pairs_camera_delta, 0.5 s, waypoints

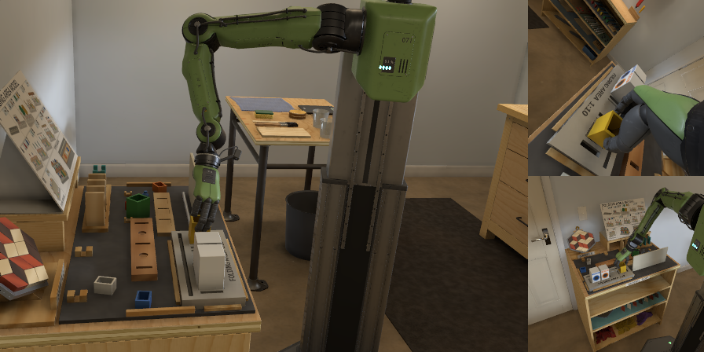R -157 115 1442, -31 88 35, 23 43 -88, 41, tips 16 17 125, 21 73 125, 3 73 126, -10 40 66. Base. Camera 701, 8 -94 -34

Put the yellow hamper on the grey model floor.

position x=+4 y=+3 z=+0 rotation rx=-1.6 ry=+0.2 rz=-0.8 grip=-15 thumb thumb_x=+0 thumb_y=+5 thumb_z=+0 index index_x=+1 index_y=-2 index_z=-1 middle middle_x=+0 middle_y=-2 middle_z=+0 ring ring_x=+0 ring_y=+0 ring_z=+0 | base forward=+0 left=+0 turn_left=+0.0
